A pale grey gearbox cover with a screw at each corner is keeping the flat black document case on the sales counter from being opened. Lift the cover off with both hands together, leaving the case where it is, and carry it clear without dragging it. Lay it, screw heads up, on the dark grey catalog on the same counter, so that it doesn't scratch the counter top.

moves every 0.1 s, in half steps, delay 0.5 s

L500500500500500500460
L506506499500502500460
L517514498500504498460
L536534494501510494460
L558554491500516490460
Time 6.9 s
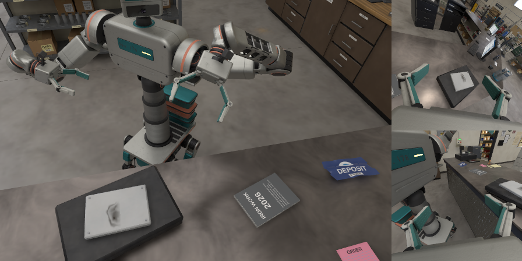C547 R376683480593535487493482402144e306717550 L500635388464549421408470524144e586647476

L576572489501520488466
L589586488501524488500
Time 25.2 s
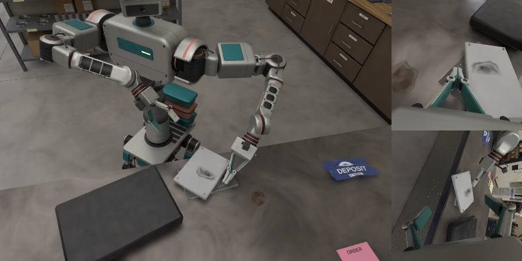C547 R473706441564564457553423465144e353647492 L539733390453569445424499564000e592672505

L597534452
L597534454
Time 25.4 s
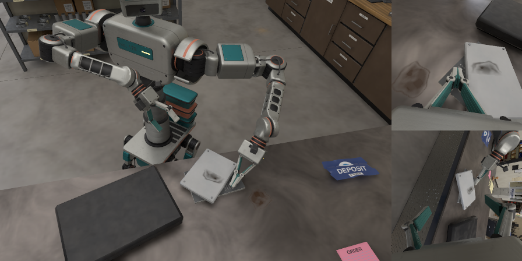C547 R473706441564564457553423464144e353647492 L546733387453569445423499564000e592674503

L597534454
L597534454
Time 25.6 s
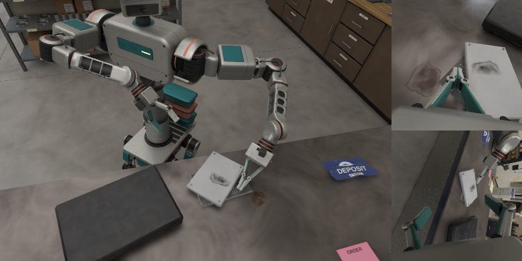C547 R473706441564564457553423464144e353648492 L553733383453569445423499564000e592675501

L597534454
L599534455e488506438
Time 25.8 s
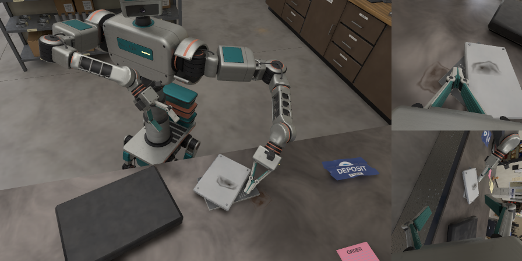C547 R473706441564564457553423464144e353648492 L559733379453569445423499564000e592676497

L597534454
L594534458
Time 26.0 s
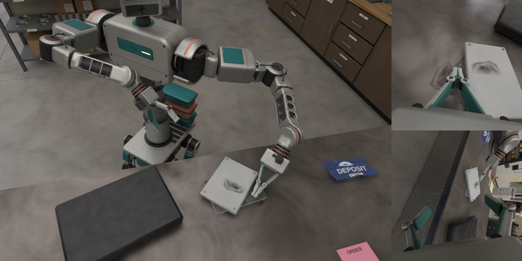C547 R473706441564564457553423464144e353648492 L566733376453569445423499564000e592676493

L585534462
L570534471
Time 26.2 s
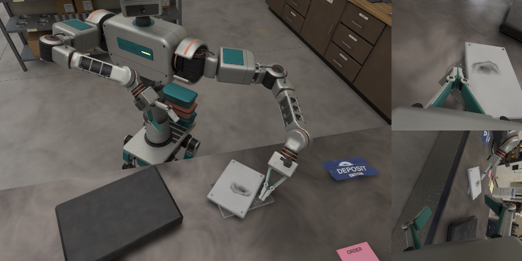C547 R473706441564564457553423464144e353648492 L573733372453569445423499564000e591676489

R505502495 L554534478
L538534488
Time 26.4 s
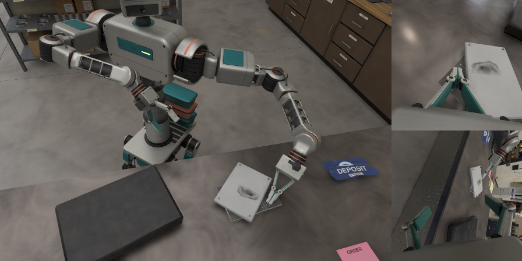C547 R473706441564564457553423464144e353647492 L580733368453569445423498564000e590677483

L528534494504496493500
hold
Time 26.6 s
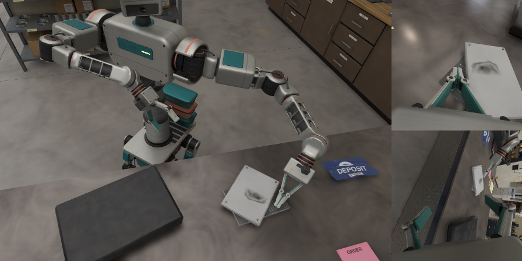C547 R473706441564564457553423464144e353647492 L586733365452568445423498564000e588676477

hold
hold
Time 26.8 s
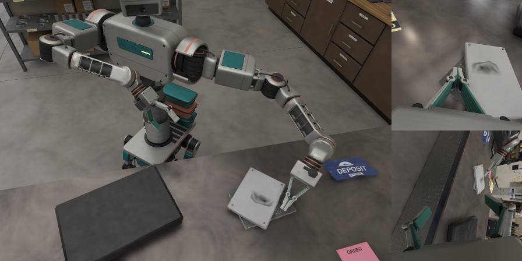C547 R473706441564564457553423464144e353647492 L591733362453568444423498564000e587676473

hold
R506504493
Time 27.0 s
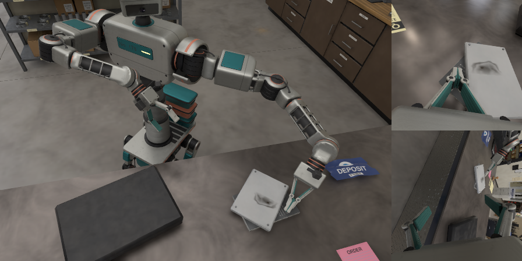C547 R473706441564564457553423464144e353647492 L593733361453568444423499563000e587676472

R508504492
R509506490
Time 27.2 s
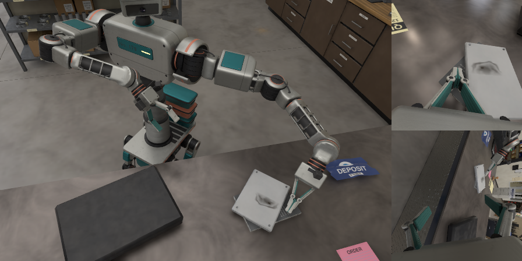C547 R473706441564564457553423464144e353647492 L593733361454568444422500563000e587676472

hold
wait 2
L514530501
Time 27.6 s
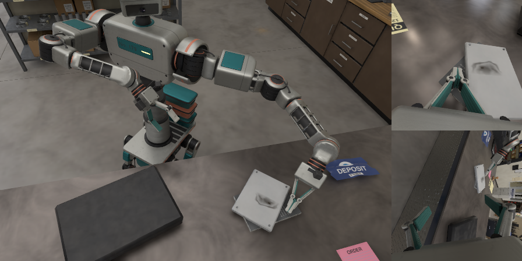C547 R473706441564564457553423464144e353647492 L593733361454568444422500563000e587676472

L514516501
L514498501
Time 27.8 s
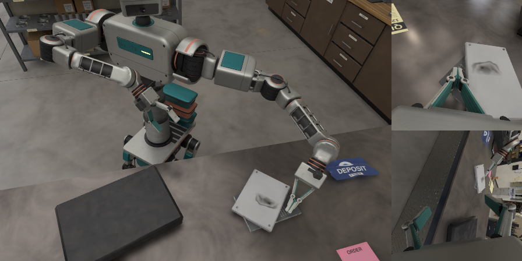C547 R474706441564564457553423464144e353648492 L593733361454568444422500563000e587676472

L517478506
L516458512502498498530
L514434520e507492522
L522424530500500498540
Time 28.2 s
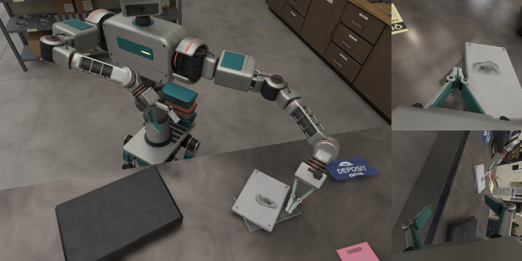C547 R474706440564564457553423464144e353648492 L593733361454569444422500563000e587676472

L531424536500500500540
L536430541500500500540
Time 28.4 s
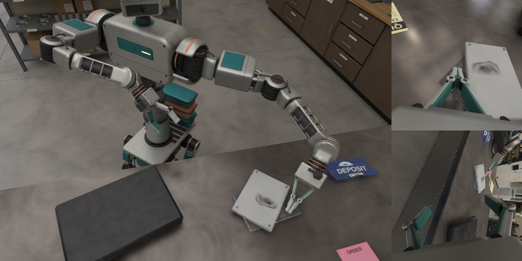C547 R474707440564564457553423464144e353648492 L594733361456570444422500562000e587675473

L532440540500500500540
L525450534500500500540
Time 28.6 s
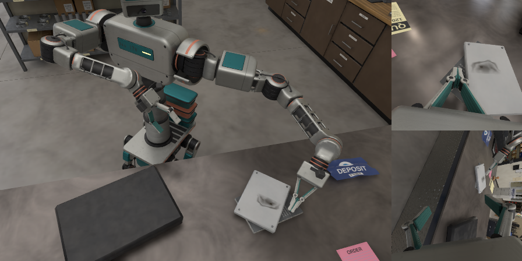C547 R474707440564564457553423464144e353648492 L596729362456571445422500562007e588674475

R500500500 L519466525500500500540
L514480518500500500535
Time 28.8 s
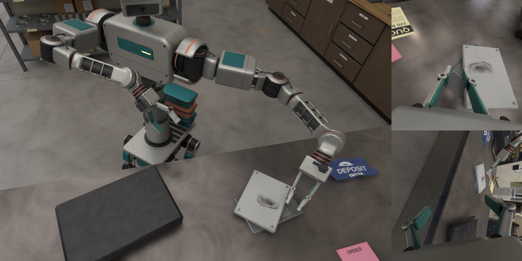C547 R474707440564564457553423464144e353647492 L597722365456571444421500562045e589673477

hold
hold
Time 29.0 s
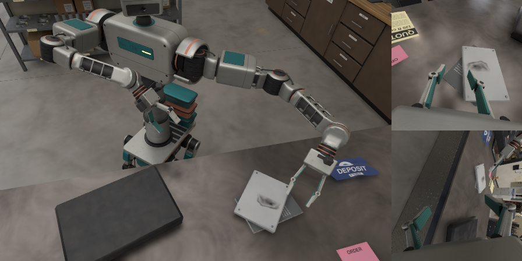C547 R474707440564564457553423464144e353647492 L601716368456571444421500562086e589671480

hold
hold
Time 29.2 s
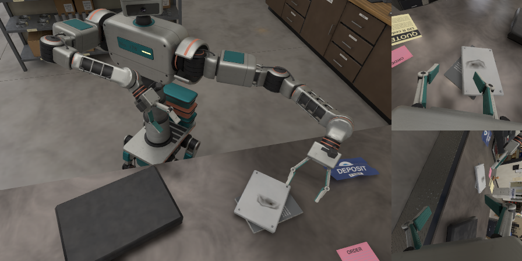C547 R474707440564564457553423464144e353647492 L603712371457571444421500562122e590670482

hold
L500500500
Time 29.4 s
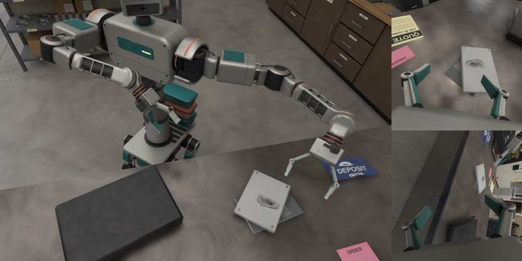C547 R474707440564564457553423464144e353647492 L604711373457571444421500562144e590669482

hold
hold
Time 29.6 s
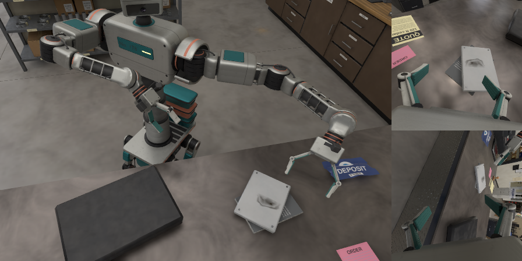C547 R474707440564564457553423464144e353647492 L604710373457571444421501562144e590669482

hold
hold
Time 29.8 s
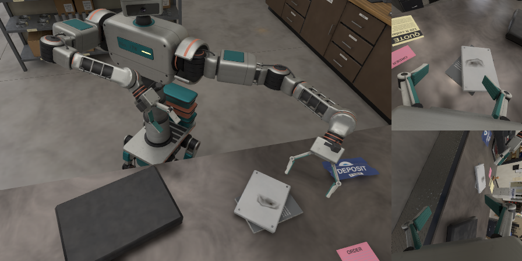C547 R474707440564564457553423464144e354647492 L604710373457571444421500562144e590669482

hold
hold
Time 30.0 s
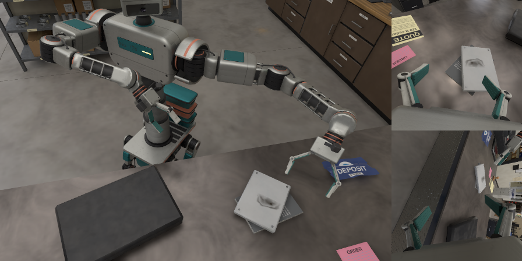C547 R474707440564564457553423464144e354647492 L604710373457571444421500562144e590669482

hold
hold
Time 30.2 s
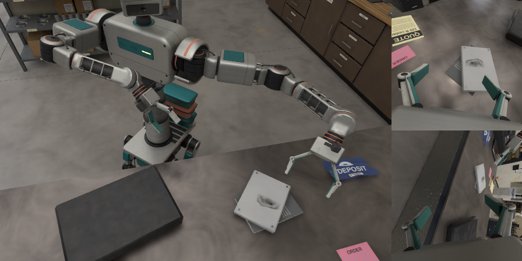C547 R474707440564564457553423464144e354647492 L604710373457571444421500562144e590669482

done
